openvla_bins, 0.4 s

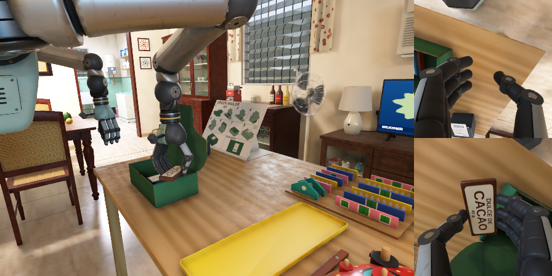R -102 96 732, 4 97 24, -92 -6 39, 42, tips 0 -32 144, 23 27 146, 0 28 146, -23 28 147. L -416 7 1007, 11 97 19, -74 -5 67, 34, tips 0 26 145, 23 -25 147, 0 -25 147, -23 -25 147. Base. Camera 411, -4 -97 -25

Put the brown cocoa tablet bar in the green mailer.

96 112 197 132 190 144 55 128 128 128 128 128 128 128 128 128 128 128 128 128 128 128 128 128 128 67 128 128 128 128 128 128 128 128 128 128 128 128 128 128 128
